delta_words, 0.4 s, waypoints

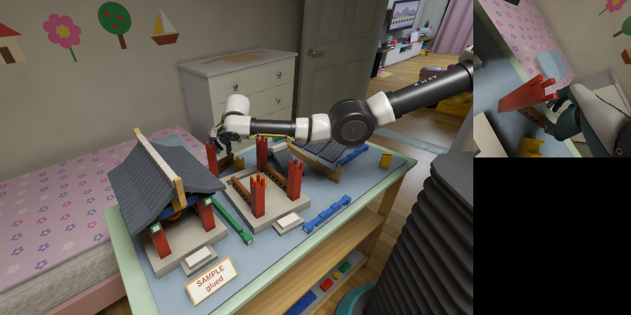R -80 453 742, 14 98 17, -78 0 62, 26, tips 14 26 124, 24 68 125, 6 67 125, -10 40 66, -22 39 60. Base. Camera 545, -4 55 84, 100 7 0

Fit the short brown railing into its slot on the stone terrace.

R down 37 away 1 tipaway 1 cw 1 close 1t500501500i500500500m500500500r500500500l500500499 B500500500
